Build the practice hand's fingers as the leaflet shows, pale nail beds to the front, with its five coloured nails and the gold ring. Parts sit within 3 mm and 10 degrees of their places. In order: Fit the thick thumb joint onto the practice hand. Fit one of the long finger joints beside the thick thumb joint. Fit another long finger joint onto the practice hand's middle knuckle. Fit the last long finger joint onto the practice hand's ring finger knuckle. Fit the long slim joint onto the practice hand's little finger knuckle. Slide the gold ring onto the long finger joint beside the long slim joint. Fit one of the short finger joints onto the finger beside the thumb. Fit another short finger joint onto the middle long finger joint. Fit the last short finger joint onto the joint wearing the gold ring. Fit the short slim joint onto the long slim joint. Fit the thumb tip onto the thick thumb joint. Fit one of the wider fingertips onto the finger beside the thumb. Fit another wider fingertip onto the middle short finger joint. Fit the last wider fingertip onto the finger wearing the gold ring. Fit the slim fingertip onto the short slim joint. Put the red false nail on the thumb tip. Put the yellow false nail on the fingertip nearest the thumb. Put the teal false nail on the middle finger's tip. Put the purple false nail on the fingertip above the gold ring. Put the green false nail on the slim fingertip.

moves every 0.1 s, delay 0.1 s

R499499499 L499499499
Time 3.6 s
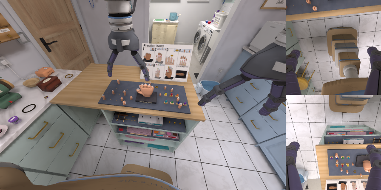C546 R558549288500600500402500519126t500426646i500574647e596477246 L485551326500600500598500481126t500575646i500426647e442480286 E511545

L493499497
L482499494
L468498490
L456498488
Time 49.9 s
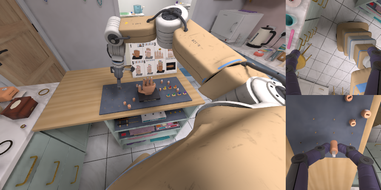C549 R466597359486599499517501401009t500488646i500513646e529515342 L396550235500600500576500565126t500575646i500426647e399482180 E460548

R546467506e538475501
R547468507e538477498
R549471507e538479495
R550475507
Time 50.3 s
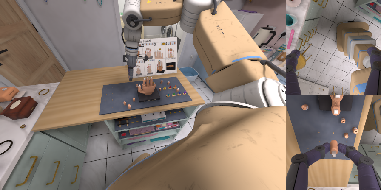C549 R485583363486599498518501402009t500488646i500513646e547505341 L396549235500600500576500565126t500575646i500426647e399482180 E460548

R551479507499499499500
R549487507
R545496507
R537506505
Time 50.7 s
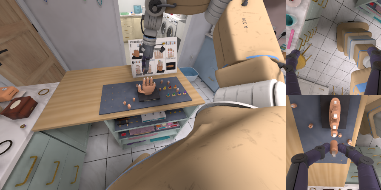C549 R505576366486599498519500402009t500488646i500513646e563504340 L396549235500600500576500565126t500575646i500426647e399481181 E460548

R530514503
R521523502
R516530501
R510530500
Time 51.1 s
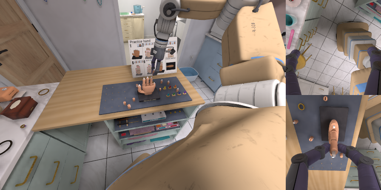C549 R516584368486599497519500402009t500488646i500513646e571510341 L396549235500600500576500565126t500575646i500426647e399481181 E460548

R505525499
R501514499
hold
hold
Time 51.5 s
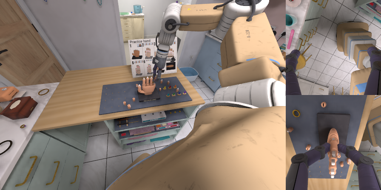C549 R518593369486599497518500402009t500488646i500513646e572514342 L396549235500600500576500565126t500575646i500426647e399481180 E460548

hold
R500500499
R499502499
R498503498
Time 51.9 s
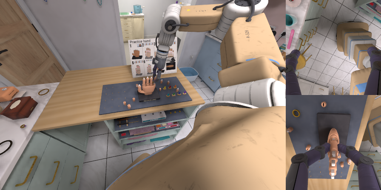C549 R517594369487599497518500402009t500488646i500513646e572514342 L396549235500600500576500565126t500575646i500426647e399481181 E460548

R498504498
R499504498
R500504499
R501504499
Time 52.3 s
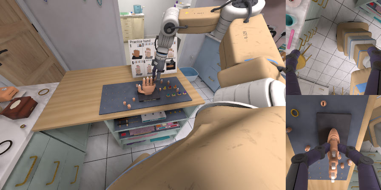C549 R517596369486599497519500402009t500488646i500513646e571515343 L396549235500600500576500565126t500575646i500426647e399481181 E460548

R501505499
R501504498
R501502498
hold
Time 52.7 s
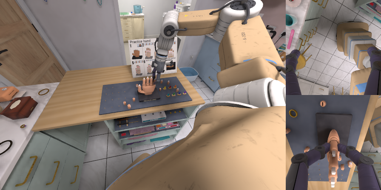C549 R517598368486599497519500402009t500488646i500513646e572516343 L396549235500600500576500565126t500575646i500426647e399481181 E460548

hold
Rt500509496i500484493
Rt500494503i500500502
Rt500472507i500524505
Rt500451504i500552503
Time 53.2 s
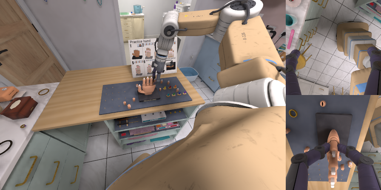C549 R517598368487599497518500402014t500484648i500514647e572516343 L396549235500600500576500565126t500575646i500426647e399481181 E460548

Rt500451498i500548500
Rt500468494i500535495
Rt500484495i500519495
hold
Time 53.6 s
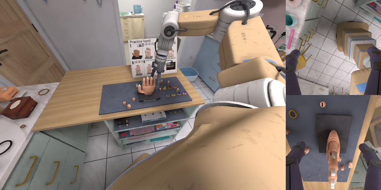C549 R517598368486599497518500402119t500430648i500566649e572516343 L396549235500600500576500565126t500575646i500426647e399481180 E460548

hold
R500496499t500506500i500494499
R501494500t500514500i500489500
R501492500i500489499
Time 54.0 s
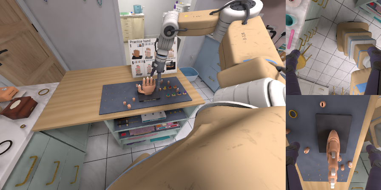C549 R517598369486599497518500402122t500430647i500569647e572516343 L396549235500600500576500565126t500575646i500426647e399481180 E460548

R501492499t500508499i500489499
R502493500t500505500i500489500
R503495501t500504500i500488500
R506499503500502500500t500505500i500487499
